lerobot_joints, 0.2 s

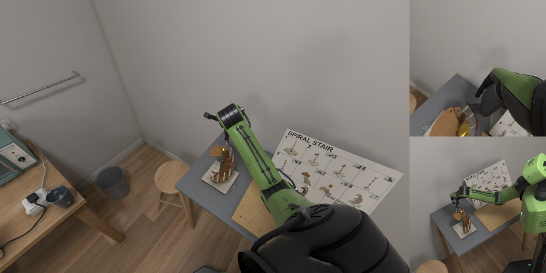R joints 20 29 109 -105 55, 521 -379 269, 7 3 -100, 52 -85 1, 7, tips 15 31 124, 16 63 125, 6 43 74, -10 40 66. Torso joints 835. Base. Head -29 46. Camera 121 -39 792, 61 -33 -72, -48 -88 0
{"j1.pos": 20.3, "j2.pos": 29.4, "j3.pos": 109.4, "j4.pos": -105.4, "j5.pos": 55.4, "grip.pos": 8, "thumb_x.pos": 15.0, "thumb_y.pos": 30.6, "thumb_z.pos": 124.2, "index_x.pos": 15.5, "index_y.pos": 62.9, "index_z.pos": 125.2, "middle_x.pos": 6.1, "middle_y.pos": 43.3, "middle_z.pos": 74.1, "ring_x.pos": -10.3, "ring_y.pos": 40.3, "ring_z.pos": 66.1, "t1.pos": 835.5, "forward.pos": 0.0, "left.pos": 0.0, "turn_left.pos": 0.0, "pan.pos": -28.6, "tilt.pos": 45.9}

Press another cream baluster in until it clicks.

{"j1.pos": 20.2, "j2.pos": 29.6, "j3.pos": 109.5, "j4.pos": -105.4, "j5.pos": 55.5, "grip.pos": 8, "thumb_x.pos": 15.1, "thumb_y.pos": 31.2, "thumb_z.pos": 124.1, "index_x.pos": 15.2, "index_y.pos": 62.2, "index_z.pos": 125.3, "middle_x.pos": 6.0, "middle_y.pos": 43.2, "middle_z.pos": 74.0, "ring_x.pos": -10.3, "ring_y.pos": 40.2, "ring_z.pos": 66.2, "t1.pos": 835.5, "forward.pos": 0.0, "left.pos": 0.0, "turn_left.pos": -1.4, "pan.pos": -28.5, "tilt.pos": 45.9}
